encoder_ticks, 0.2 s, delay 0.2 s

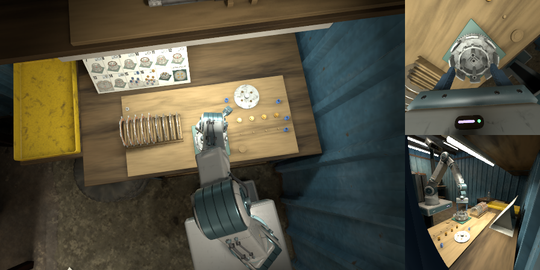R joints -36 26 -34 125 24 35 34, 462 46 115, 1 -1 -100, -76 -65 0, 78. Torso joints 565. Base. Camera 284 122 1128, 18 -5 -98, -23 -97 0
1644,2345,1664,3466,2325,2445,2434,78,565,0,0,2048

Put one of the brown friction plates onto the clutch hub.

1522,2303,1649,3440,2218,2426,2471,38,565,0,0,2048
